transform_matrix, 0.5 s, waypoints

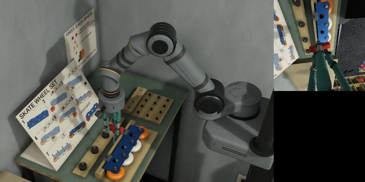R 504 221 177, -1 -1 -100, -78 -63 1, 30. Base. Camera -27 1135 1304, 32 -68 -66, -90 -43 1
matrix: 0.631 -0.776 -0.006 0.504 -0.776 -0.631 -0.006 0.221 0.001 0.008 -1.000 0.177; gripper: 0.030
base: 0.000 0.000 0.000

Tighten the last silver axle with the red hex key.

matrix: 0.870 -0.493 -0.006 0.466 -0.493 -0.870 -0.002 0.284 -0.005 0.005 -1.000 0.174; gripper: 0.000
